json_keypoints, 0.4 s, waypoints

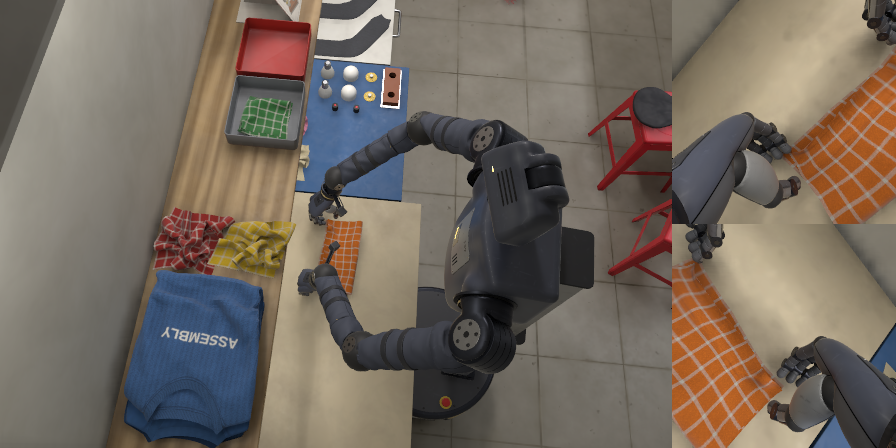R 471 -250 40, -35 -7 -94, 84 42 -34, 31, tips 15 24 124, 21 69 125, 4 70 125, -12 71 122, -28 72 109. L 453 -17 39, -35 -2 -93, -92 17 35, 31, tips 15 -24 124, 21 -70 125, 4 -70 126, -12 -71 122, -28 -72 109. Base. Camera 325 503 1784, 6 -39 -92, -98 -19 1
{"right": {"points": [512.0, -241.3, 151.9, 449.1, -260.7, 48.4, 492.0, -239.4, 30.9], "thumb": [14.8, 23.9, 124.4], "index": [20.7, 69.4, 125.0], "middle": [4.0, 70.4, 124.8], "ring": [-12.4, 70.7, 121.8], "little": [-27.8, 71.9, 109.1]}, "left": {"points": [496.1, -14.5, 151.0, 430.0, -12.7, 47.7, 477.0, -21.5, 30.0], "thumb": [15.0, -24.0, 124.3], "index": [21.0, -69.9, 125.2], "middle": [4.1, -70.1, 125.7], "ring": [-12.5, -70.6, 121.6], "little": [-27.9, -72.2, 109.3]}, "base": [0.0, 0.0, 0.000]}

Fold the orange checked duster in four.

{"right": {"points": [502.4, -246.0, 194.6, 450.7, -263.7, 84.8, 494.3, -240.0, 72.4], "thumb": [15.0, 24.0, 124.4], "index": [20.6, 69.5, 125.0], "middle": [4.0, 70.5, 124.8], "ring": [-12.4, 70.7, 121.7], "little": [-27.8, 72.1, 109.1]}, "left": {"points": [485.8, -11.1, 193.4, 431.7, -10.0, 83.4, 480.1, -19.1, 71.2], "thumb": [15.1, -23.9, 124.3], "index": [21.0, -70.3, 125.2], "middle": [4.1, -70.2, 125.6], "ring": [-12.4, -71.0, 121.6], "little": [-27.9, -72.4, 109.4]}}
